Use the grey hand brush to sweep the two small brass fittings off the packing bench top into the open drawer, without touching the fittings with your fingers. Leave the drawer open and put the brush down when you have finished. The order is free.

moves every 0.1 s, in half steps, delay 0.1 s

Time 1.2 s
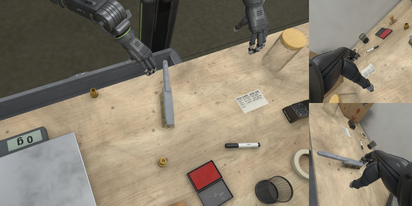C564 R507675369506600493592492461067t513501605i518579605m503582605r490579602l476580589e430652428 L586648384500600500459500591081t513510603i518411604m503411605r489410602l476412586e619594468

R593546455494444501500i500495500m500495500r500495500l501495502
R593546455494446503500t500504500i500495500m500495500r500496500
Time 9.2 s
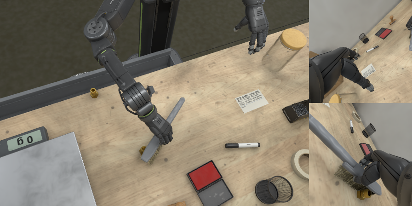C564 R521705320502599488585492448030t512517604i517560605m504560605r489560602l477556592e465669399 L586648384500600500459500591081t513510603i518411604m503411605r489410602l476412586e619594469

R424496555502512504500
R424496555502512504500
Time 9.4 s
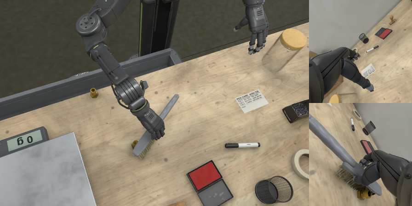C564 R514705324501599489583493445030t512517604i517560605m504560605r489560602l477556592e457668403 L586648384500600500459500591081t513510603i518411604m503411605r489410602l476412586e619594469

R426496557502510504500
R426496557504510504500
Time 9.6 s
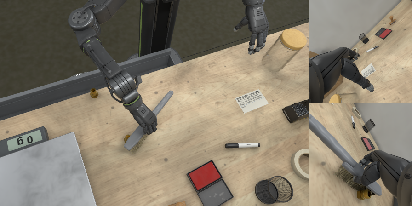C564 R506705330499599489581495442030t512517604i517560605m504560605r489560602l477556592e447666410 L585648384500600500459500591081t513510603i518411604m503411605r489410602l476412586e619594469

R428494559504510504500
R428494559504512504500
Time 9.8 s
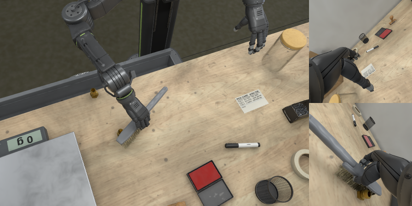C564 R501705334498599490580496440030t512517604i517560605m504560605r489560602l477556592e444665412 L586648384500600500459500591081t513510603i518411604m503411605r489410602l476412586e619594469

R430494560504512504500
R431496562504512504500
